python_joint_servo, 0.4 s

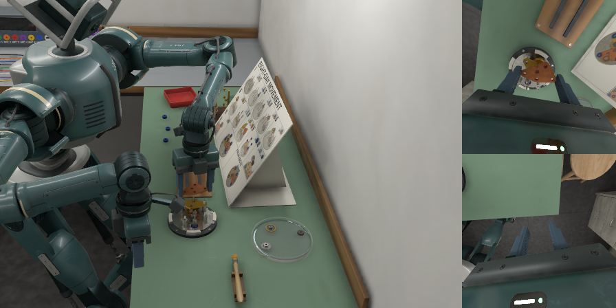R joints 95 75 -84 110 -85 100 1, 400 -369 141, 0 0 -100, 56 -83 0, 40. L joints 101 7 -101 94 101 -80 34, 400 -46 84, -1 0 -100, 78 63 -1, 68. Torso joints 332. Base. Camera 808 -1096 935, -24 80 -55, 95 32 5
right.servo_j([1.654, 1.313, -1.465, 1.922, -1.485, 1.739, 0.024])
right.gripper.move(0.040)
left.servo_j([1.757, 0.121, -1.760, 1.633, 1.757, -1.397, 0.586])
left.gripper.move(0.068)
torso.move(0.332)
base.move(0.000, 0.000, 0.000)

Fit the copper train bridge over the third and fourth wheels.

right.servo_j([1.654, 1.313, -1.465, 1.922, -1.484, 1.740, 0.025])
left.servo_j([1.715, -0.056, -1.750, 1.386, 1.747, -1.418, 0.532])
left.gripper.move(0.056)
